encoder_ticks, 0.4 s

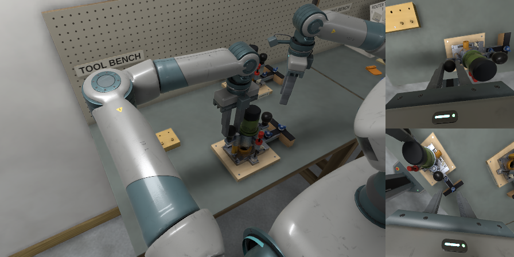R joints 99 58 -77 122 -75 104 22, 483 -302 224, 0 0 -100, 71 -71 0, 47. L joints 100 7 -88 105 101 -91 -82, 478 -82 170, 0 0 -100, 0 -100 0, 36. Torso joints 678. Base. Camera 38 309 761, 61 -34 -71, -49 -87 0
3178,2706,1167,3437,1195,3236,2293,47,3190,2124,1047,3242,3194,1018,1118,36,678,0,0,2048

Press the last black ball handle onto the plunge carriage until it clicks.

3178,2706,1167,3437,1195,3236,2293,47,3179,2124,1039,3248,3181,1024,1122,0,678,0,0,2048
